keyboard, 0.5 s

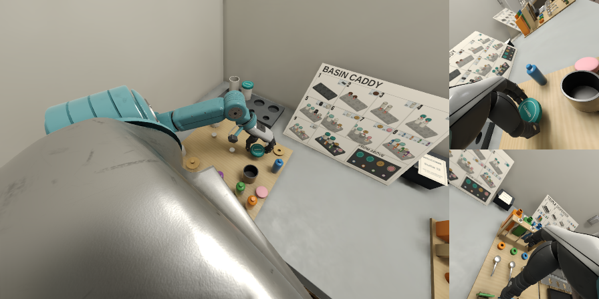R 536 337 -155, 1 100 0, 83 -1 56, 96, tips 15 -12 123, 21 106 124, 4 106 125. L 132 486 335, -1 100 0, -100 -1 5, 53, tips 15 -12 124, 21 -80 126, 4 -80 125. Base. Camera 538, 0 82 57, 100 0 0

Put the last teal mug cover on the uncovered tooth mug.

L> a17 r45 w91 q16 x15
